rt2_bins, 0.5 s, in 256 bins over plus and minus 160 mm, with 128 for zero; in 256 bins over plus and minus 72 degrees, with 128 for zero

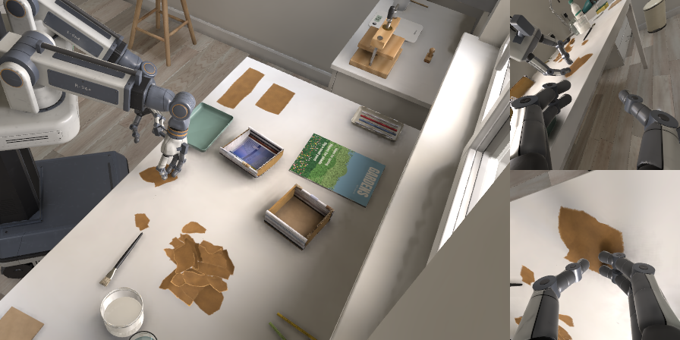R 390 -402 758, -21 -16 -96, 76 60 -26, 13, tips 0 -17 146, 12 13 146, -12 13 146. L 349 -216 749, -13 -94 -31, -74 30 -60, 70, tips 0 44 146, 12 -43 147, -12 -43 147. Camera 252 -1340 1881, 27 60 -75, 95 -28 12

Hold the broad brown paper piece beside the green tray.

0 126 153 130 128 128 93 199 128 128 128 128 129 128 128 131 128 128 128 128 128 128 128 112 128 128 128 128 128 128 128 128 128
